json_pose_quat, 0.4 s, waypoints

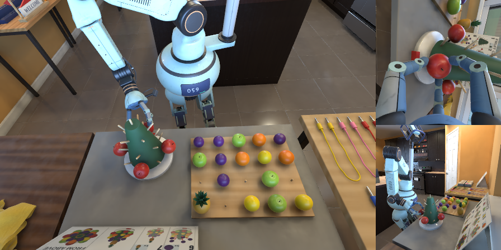R 237 -262 842, 84 17 -51, 52 -49 70, 46, tips 0 -30 146, 28 15 146, -26 16 146. Base. Camera 721 -167 1426, -60 10 -80, 25 97 -7
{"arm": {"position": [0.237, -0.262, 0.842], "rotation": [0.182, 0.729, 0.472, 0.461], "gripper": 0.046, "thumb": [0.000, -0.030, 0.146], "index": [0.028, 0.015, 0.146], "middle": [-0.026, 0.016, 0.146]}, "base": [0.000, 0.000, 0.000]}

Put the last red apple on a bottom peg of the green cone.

{"arm": {"rotation": [0.181, 0.728, 0.477, 0.458], "gripper": 0.051, "thumb": [0.000, -0.034, 0.146], "index": [0.031, 0.017, 0.146], "middle": [-0.030, 0.018, 0.146]}}
